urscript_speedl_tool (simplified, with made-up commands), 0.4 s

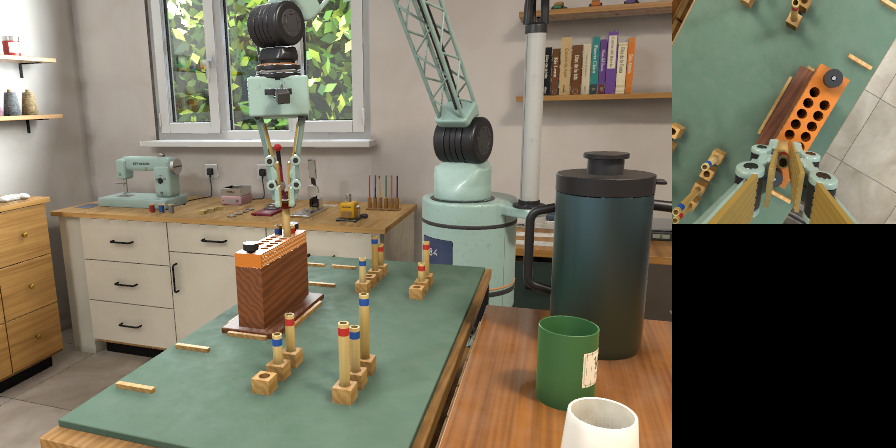R -112 188 1210, 1 100 1, -100 1 -3, 14. Base. Camera 453, -1 20 98, 100 3 0

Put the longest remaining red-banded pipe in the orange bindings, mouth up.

speedl(in_tool([0.001, 0.001, 0.123, 0.00, 0.00, 0.00]), a=5)
rq_move(244)
set_base([0.000, 0.000, 0.000])
